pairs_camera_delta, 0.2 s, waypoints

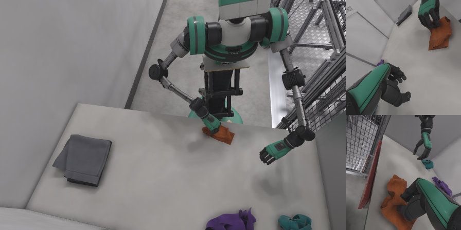R 249 83 1163, 17 53 83, 77 45 -45, 5, tips 15 27 124, 21 47 125, 3 47 126, -13 47 122, -28 49 109. L 493 212 1010, 5 59 80, 96 -25 12, 34, tips 15 -22 124, 21 -71 125, 4 -71 125, -13 -72 122, -28 -74 109. Base. Camera 1950, -8 -49 -87

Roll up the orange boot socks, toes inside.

R: position x=-2 y=-2 z=-7 rotation rx=-5.0 ry=+6.0 rz=-2.3 grip=-5 thumb thumb_x=+5 thumb_y=+39 thumb_z=-17 index index_x=-3 index_y=-20 index_z=-11 middle middle_x=+2 middle_y=-11 middle_z=-7 ring ring_x=+0 ring_y=+0 ring_z=+0 little little_x=+0 little_y=+1 little_z=+0 | L: position x=+0 y=+0 z=+0 grip=+1 thumb thumb_x=+0 thumb_y=+0 thumb_z=+0 index index_x=+0 index_y=+0 index_z=+0 middle middle_x=+0 middle_y=-1 middle_z=+0 ring ring_x=+0 ring_y=+0 ring_z=+0 little little_x=+0 little_y=+0 little_z=+0 | base forward=+0 left=+1 turn_left=+0.0
